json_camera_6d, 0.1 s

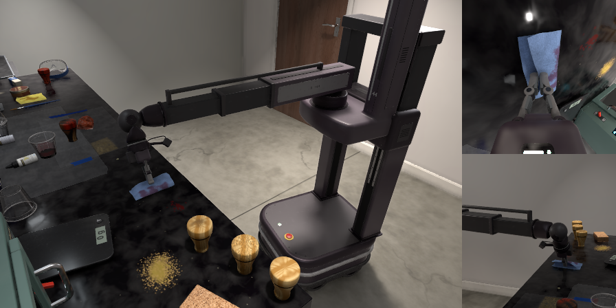R -256 83 994, 29 95 11, 48 -5 -88, 2. Camera 1515, -1 -85 -53
{"arm": {"position": [-0.256, 0.083, 0.994], "rotation": [0.830, -0.302, 0.469, 0.479, -0.047, -0.877], "gripper": 0.002}}

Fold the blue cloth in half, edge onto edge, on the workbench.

{"arm": {"position": [-0.257, 0.081, 0.994], "rotation": [0.830, -0.300, 0.471, 0.474, -0.066, -0.878], "gripper": 0.014}}
